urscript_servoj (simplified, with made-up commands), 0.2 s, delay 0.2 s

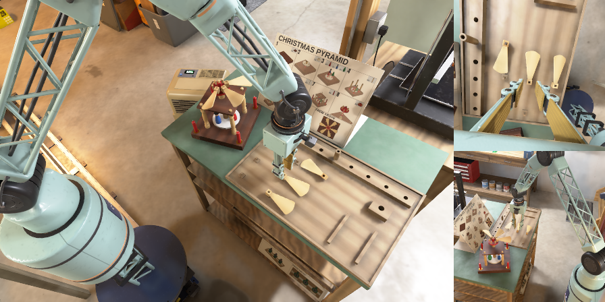R joints 38 42 107 1 31 53, 621 -451 78, 0 1 -100, -100 2 0, 36. Torso joints 173. Base. Camera 194 -720 903, 36 47 -81, 66 -74 -13
servoj([0.6552, 0.7389, 1.8753, 0.0139, 0.5353, 0.9247])
rq_move(203)
set_torso([0.173])
set_base([0.000, 0.000, 0.0000])

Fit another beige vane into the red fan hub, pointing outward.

servoj([0.6509, 0.7456, 1.8828, 0.0012, 0.5126, 0.9420])
set_base([0.000, 0.000, -0.0001])
